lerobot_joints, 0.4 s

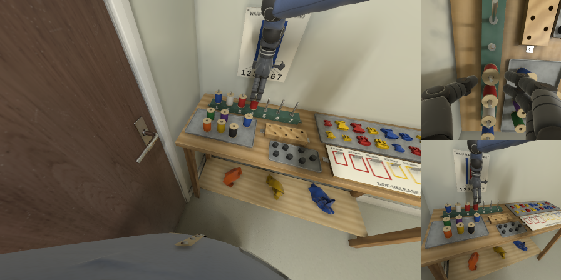R joints 121 13 -124 87 -66 32 -17, 843 -21 127, -2 0 -100, -100 3 2, 52, tips 0 -38 176, 15 37 178, -15 37 178. Torso joints 589. Base. Camera 133 18 541, 63 18 -76, 28 -96 0
{"j1.pos": 121.3, "j2.pos": 13.2, "j3.pos": -123.7, "j4.pos": 87.0, "j5.pos": -66.1, "j6.pos": 32.2, "j7.pos": -17.0, "grip.pos": 34, "thumb_x.pos": 0.0, "thumb_y.pos": -38.1, "thumb_z.pos": 176.5, "index_x.pos": 15.2, "index_y.pos": 36.9, "index_z.pos": 178.5, "middle_x.pos": -15.2, "middle_y.pos": 36.8, "middle_z.pos": 178.4, "t1.pos": 588.7, "forward.pos": 0.0, "left.pos": 0.0, "turn_left.pos": 0.0}

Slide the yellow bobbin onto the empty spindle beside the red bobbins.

{"j1.pos": 122.0, "j2.pos": 13.2, "j3.pos": -118.3, "j4.pos": 94.5, "j5.pos": -67.6, "j6.pos": 29.8, "j7.pos": -1.1, "grip.pos": 36, "thumb_x.pos": 0.0, "thumb_y.pos": -39.4, "thumb_z.pos": 176.4, "index_x.pos": 15.2, "index_y.pos": 38.5, "index_z.pos": 178.4, "middle_x.pos": -15.2, "middle_y.pos": 38.4, "middle_z.pos": 178.3, "t1.pos": 589.3, "forward.pos": 0.0, "left.pos": 0.0, "turn_left.pos": 0.0}
